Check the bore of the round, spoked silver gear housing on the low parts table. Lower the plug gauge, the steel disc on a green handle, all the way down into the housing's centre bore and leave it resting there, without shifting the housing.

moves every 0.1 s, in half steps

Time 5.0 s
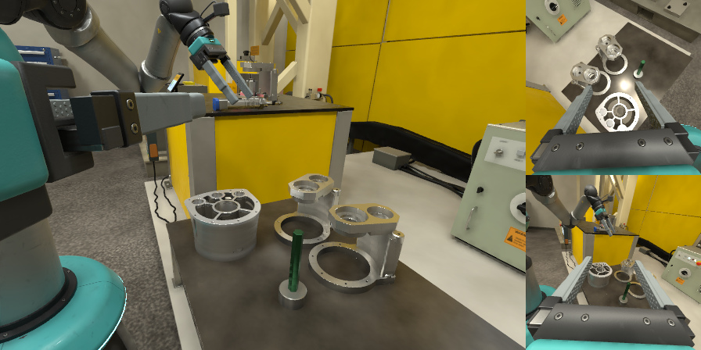C522 R477508305513508599599491487080e404513257 L491515408563576484469506405080e416516450

hold
L504506494501502502500
L512516482501506504493
L523532467502512506500
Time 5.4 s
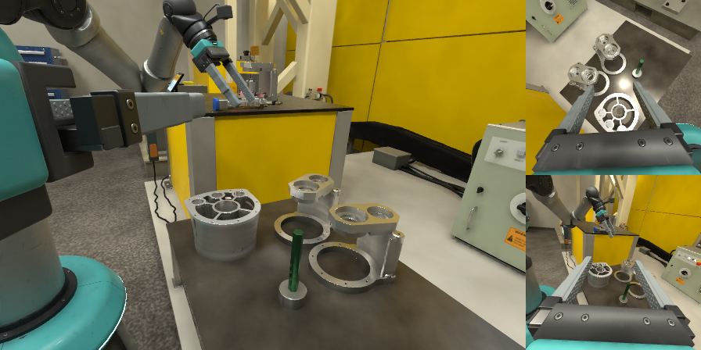C522 R477508305513508599599491487080e404513257 L493518405561578482466506406073e417515450

L533546452503520507493
L540558439504524509500
L547566429506528510493
L549572424507530512500e569496472
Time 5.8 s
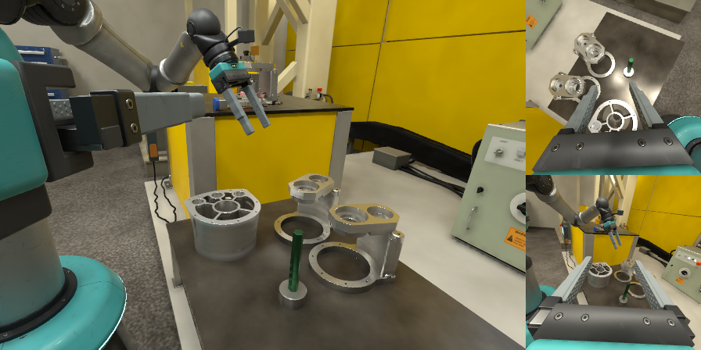C522 R477508305513508599599491487080e404513257 L503531392550583476449506414059e427511450

L549574424505532513494e567516452
L547578425505532513500e563528436
L546578427504532511497
L541578432504530511500
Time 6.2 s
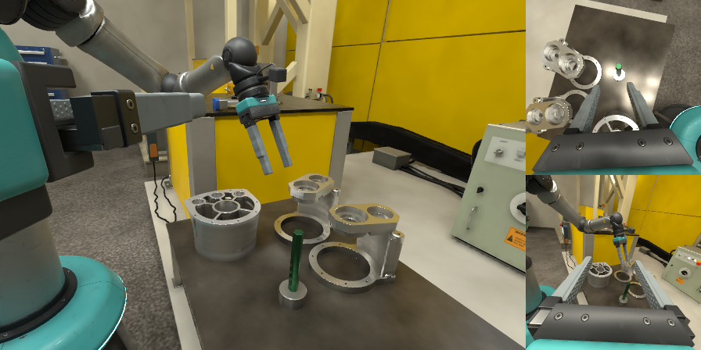C522 R477508305513508599599491487080e404513257 L513548377535589470430503429050e441516437

L536576440506526510500
L528570452506524509500
L519560467503520507500
L511546478501512504500
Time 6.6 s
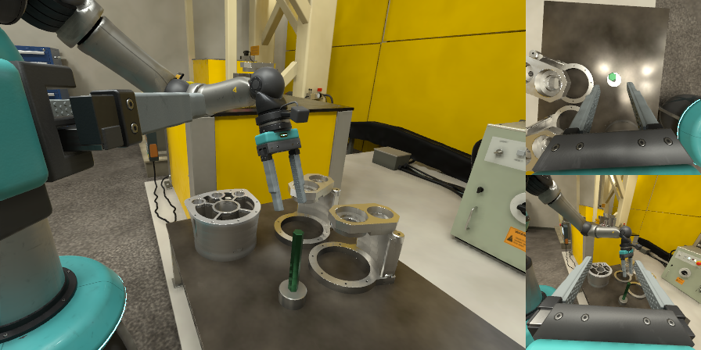C522 R477508305513508599599491487080e404513257 L519563368524592468420500440050e449518424

L506530489501506502500
L502518495
hold
hold
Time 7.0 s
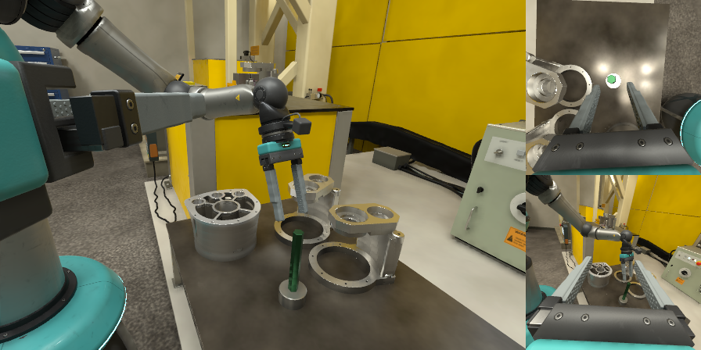C522 R477508305513508599599491487080e404513257 L519566367523592468419500442050e449519422

hold
L506516498500500500496
L509536496500500500491
L513552490
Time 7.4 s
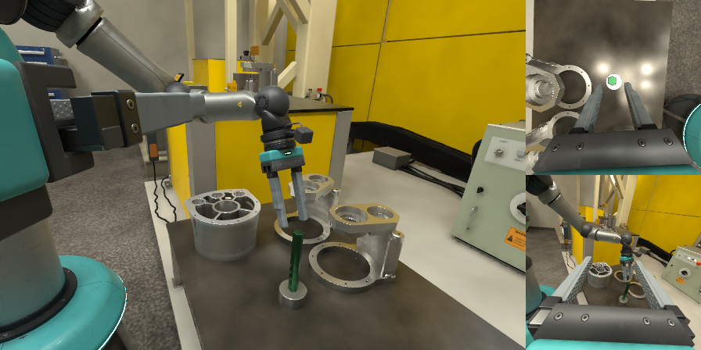C522 R477508305513508599599491487080e404513257 L520570367523592468419500442041e449520421

L514558486500500500497
L514558481
L512550482
L508534488
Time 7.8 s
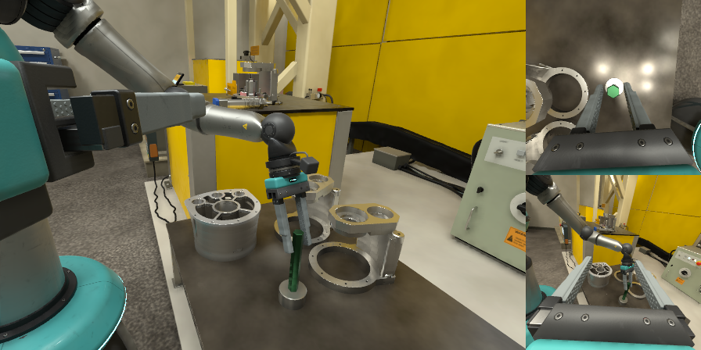C522 R477508305513508599599491487080e404513257 L523583363522592468419499442038e450522414

L506520493
L503510497
L501504497
hold
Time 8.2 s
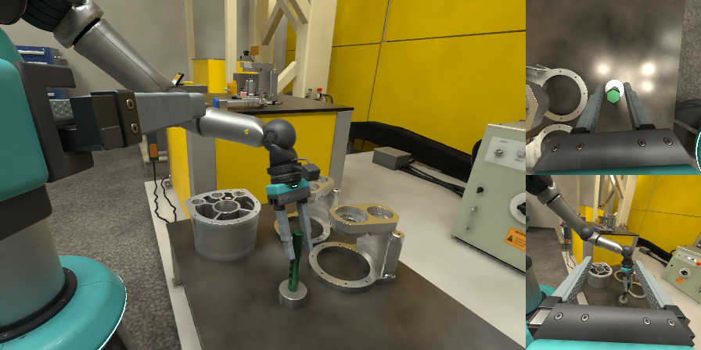C522 R477508305513508599599491487080e404513257 L524585362523592468419500442038e451523412

L500500500500500500462
hold
hold
hold
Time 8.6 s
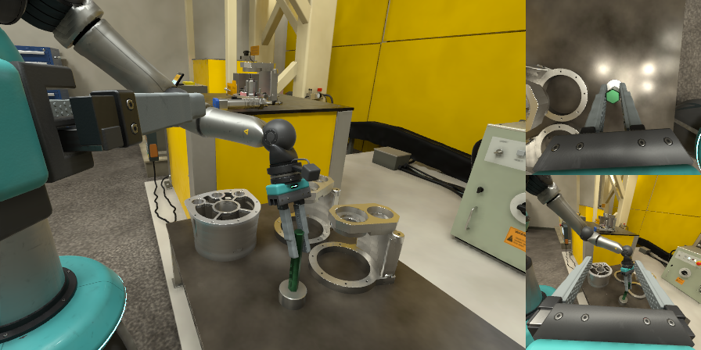C522 R477508305513508599599491487080e404513257 L524585362523592468419500442022e451523412

hold
hold
L500486500
L501470502e499498507
L504440499499498498500e501494513
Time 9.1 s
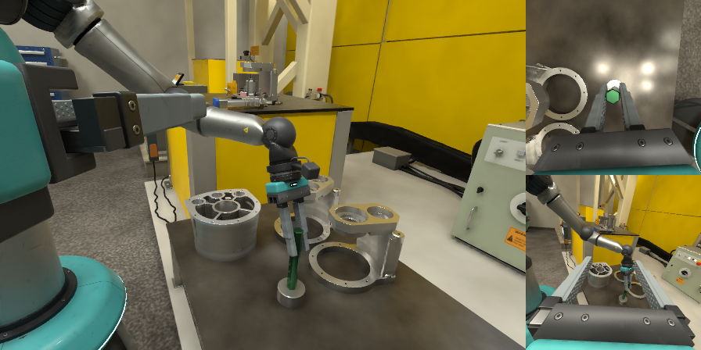C522 R478508305513508599599491487080e404513257 L524583363522592468419499442022e451523412

L502422499499494498500
L499402507499488498500
L493398516499482498500
L483402526499480498500
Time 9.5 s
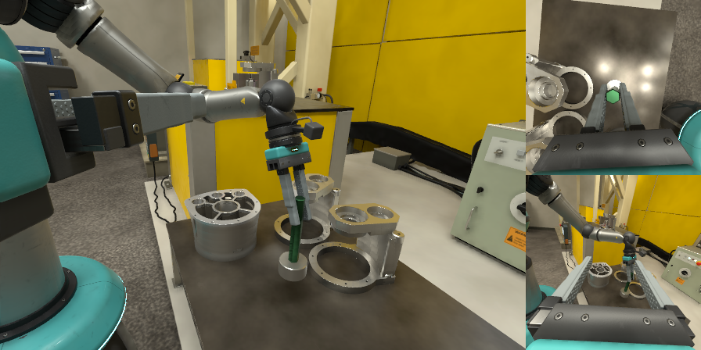C522 R477508305513508599599491487080e404513257 L523564364525592471424500435022e452519418

L470414538497480499500
L459428553497480499500e472492554
L450444563499480498500
L442462571500478500500
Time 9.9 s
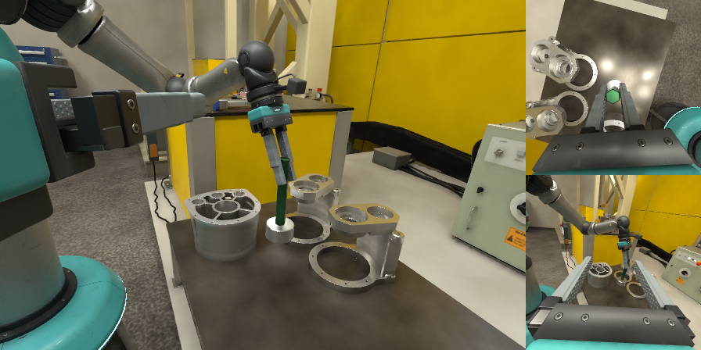C522 R477508305513507599599491487080e404513257 L514549374530592474434500424022e446517429

L438476577500478500500
L437488579500480500500
L437494579500480500500e426480568
L436496577501478502500e421482560
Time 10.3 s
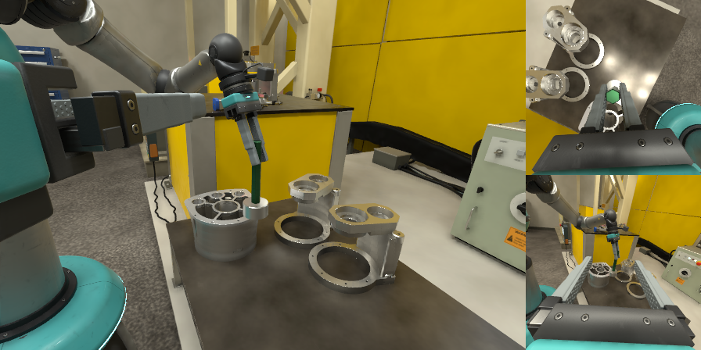C522 R477508305513508599599491487080e404513257 L502546389534591478445500416022e432513446

L437498579503478501500e414484550
L441500573502480499500
L446506565500482500500
L457512554500488500500
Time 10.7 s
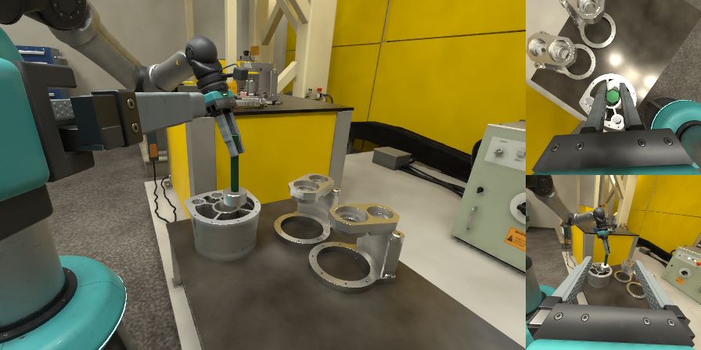C522 R477508305513508599599491487080e404513257 L488547406537592484460500409022e413512453

L468518543500492500500
L480518525
L489514511
L497506503
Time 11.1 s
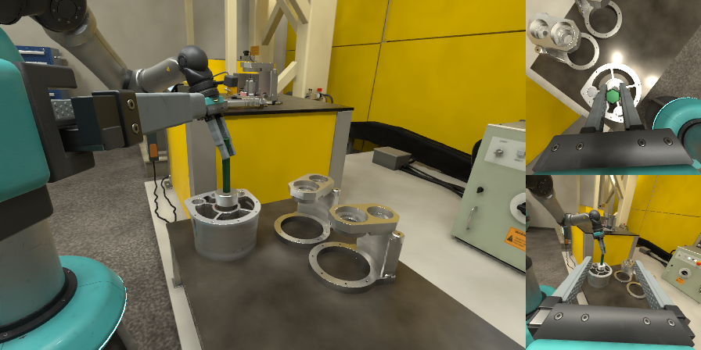C522 R477508305513508599599491487080e404513257 L483551412537591485463500407022e403514453

hold
hold
hold
L500498500
L498502501503500501500
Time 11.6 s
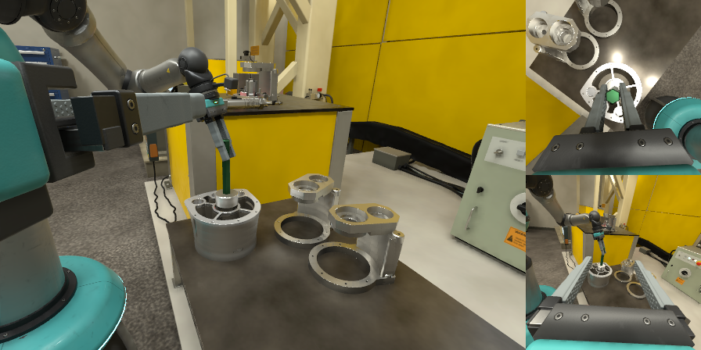C522 R477508305513508599599491487080e404513257 L483553412537592485463500407022e403514453

L498504501
L497504499
L499506498
L498506501
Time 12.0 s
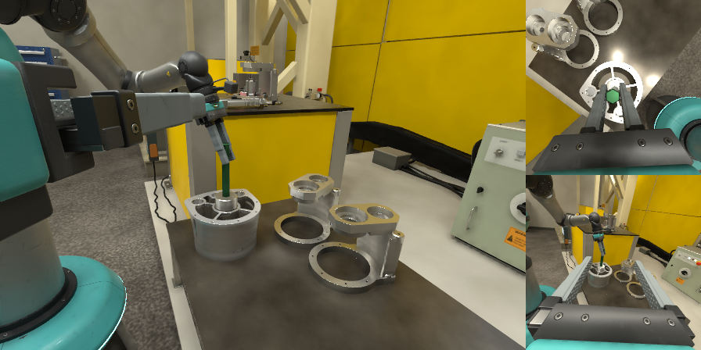C522 R477508305513508599599491487080e404513257 L483555412537592486463501407022e403514452

L500504500
L500504500
L500502500
L498500501
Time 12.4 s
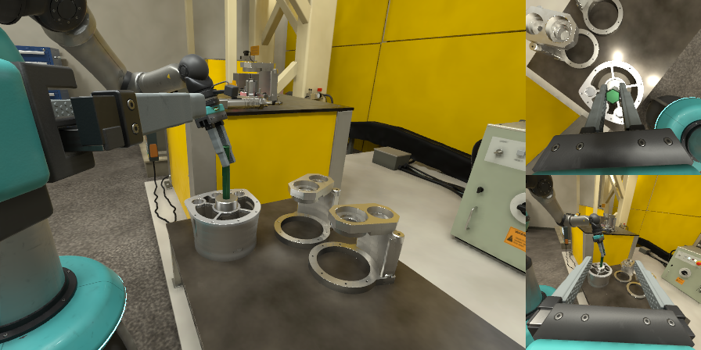C522 R477508305513508599599491487080e404513257 L483556412537592486463501407022e403515452

hold
hold
hold
L500508500
L500522500
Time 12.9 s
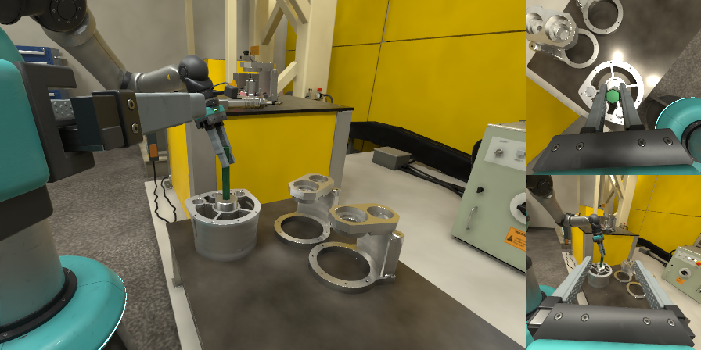C522 R477508305513508599599491487080e404513257 L483557412537592486463501407022e402515452

L499534498
L497540499
L498544501
L497546499
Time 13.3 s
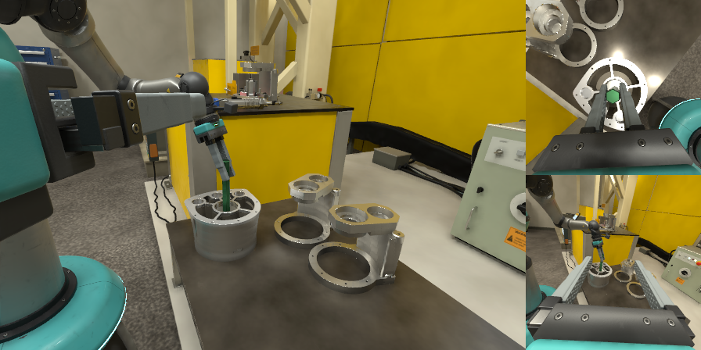C522 R477508305513508599599491487080e404513257 L483567412537592486463501407022e400518450

L499546498
L500542500
L498540501
L497534499
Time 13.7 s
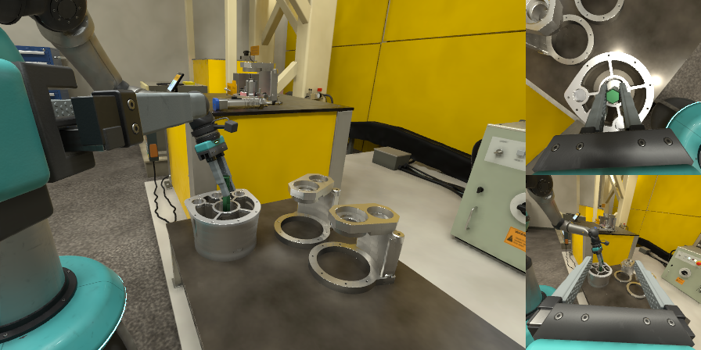C522 R477508305513508599599491487080e404513257 L483578412537592486463501407022e398521447

L497524499
L500512500
L500506500
L499502498
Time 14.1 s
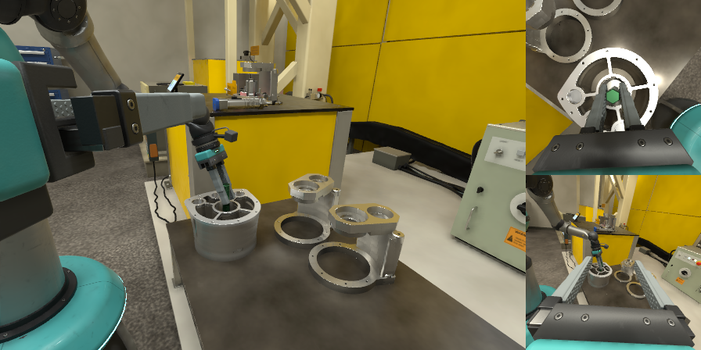C522 R477508305513508599599491487080e404513257 L483583412537592486463501407022e398522446

L500500500
L498500501
L498500501
hold
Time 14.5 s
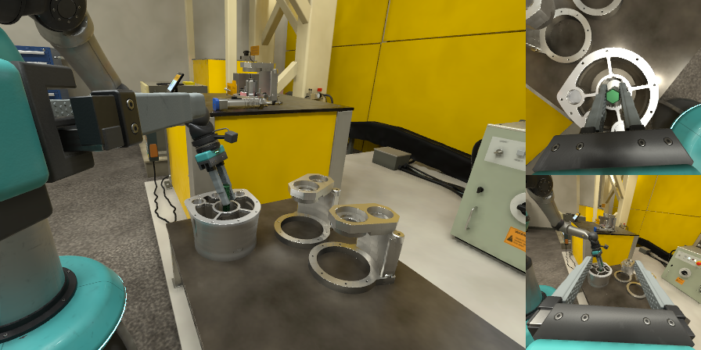C522 R477508305513508599599491487080e404513257 L483583412537592486463501407022e398522446

hold
L500504500500500500528
L500502500
hold
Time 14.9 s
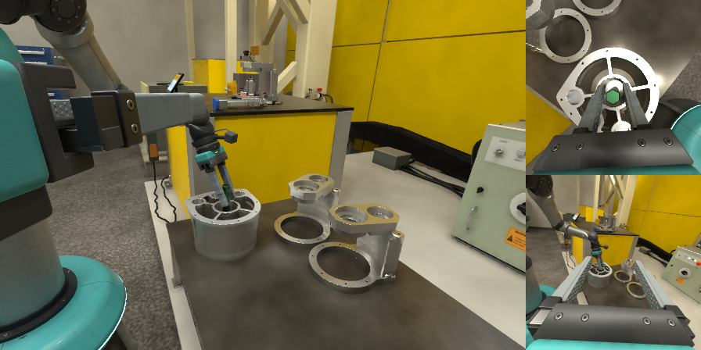C522 R477508305513508599599491487080e404513257 L483583412537592486463501407039e398522446

L500498500
hold
L498496501
L494488502
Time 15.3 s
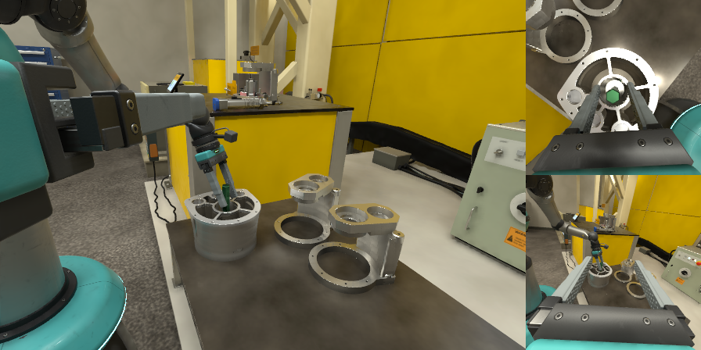C522 R477508305513508599599491487080e404513257 L483582412537592486463501407050e398522446

L491474504
L483450507
L478432509
L476424510
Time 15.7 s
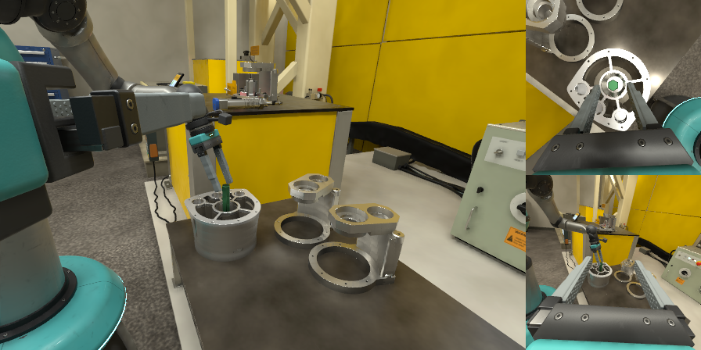C522 R477508305513508599599491487080e404513257 L480573413537592486463501407050e395518449

L476422510
L476422510
L476426510
L481444507
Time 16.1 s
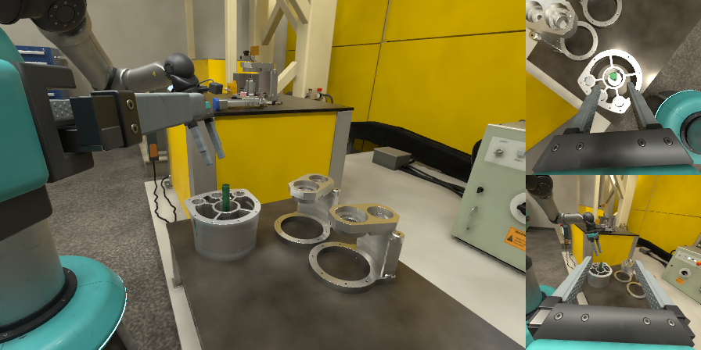C522 R477508305513508599599491487080e404513257 L474556415537592486463501407050e392512453

L490464506
L497484503
hold
hold
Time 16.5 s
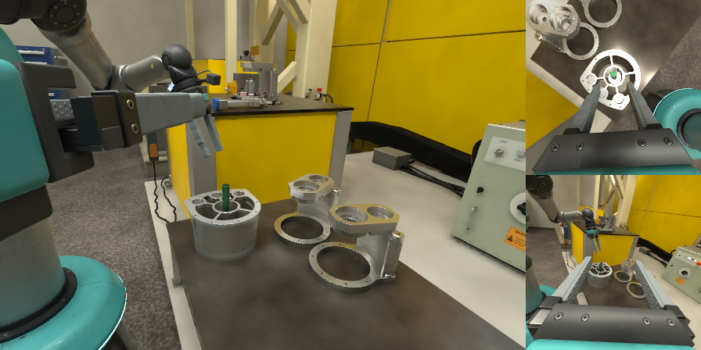C522 R477508305513508599599491487080e404513257 L473551416537592486463501407050e391511454

L500500500
hold
hold
hold
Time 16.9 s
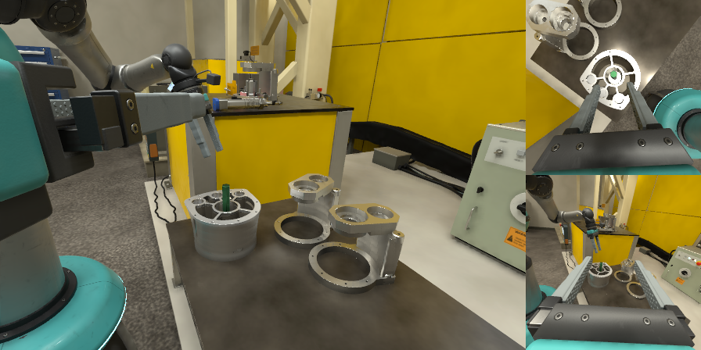C522 R477508305513508599599491487080e404513257 L473551416537592486462501407050e391511454

hold
hold
hold
hold
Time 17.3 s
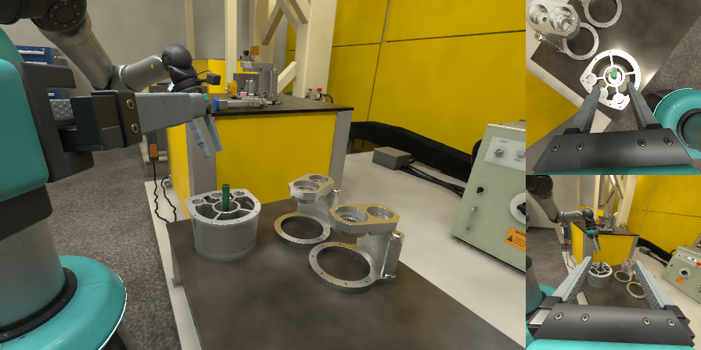C522 R477508305513508599599491487080e404513257 L473551416537592486462501407050e391511454

done
